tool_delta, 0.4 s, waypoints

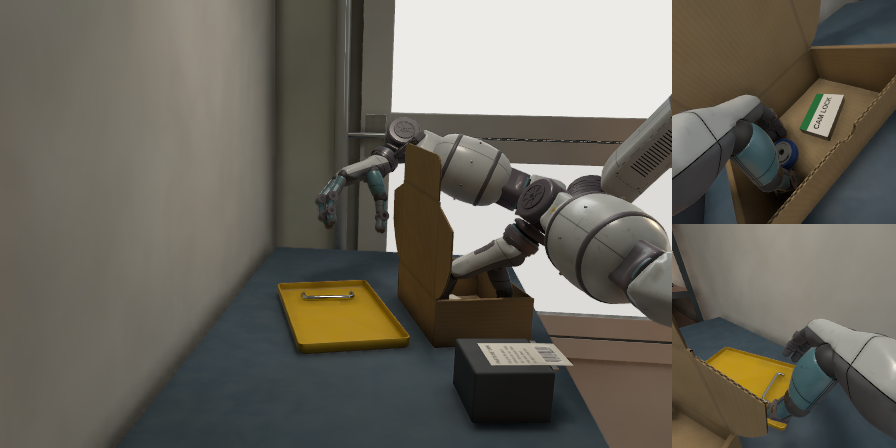R 47 298 1373, -1 85 -53, -95 -17 -25, 90, tips 21 3 153, 30 113 154, 6 113 154. L 258 433 1146, 0 100 2, 98 0 -21, 70, tips 21 -14 153, 30 -103 154, 6 -105 154. Base. Camera 455, 0 22 98, 100 -2 0

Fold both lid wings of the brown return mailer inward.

R506486499499500499501t500500500i500500500m500500500 L499500508499499500501t500499500i500500500m500502501 B500500500
